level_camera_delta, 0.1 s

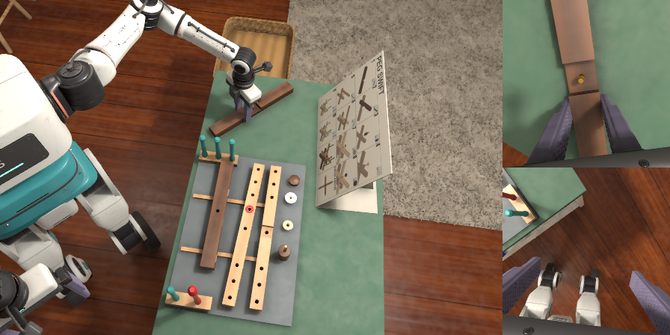R -371 844 124, 0 100 0, -78 0 -63, 128. L -2 1152 830, 0 100 0, 60 0 -80, 39. Base. Camera 1172, 2 88 47, 100 -2 0

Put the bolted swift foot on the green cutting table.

R500500500 L500501500500500500517
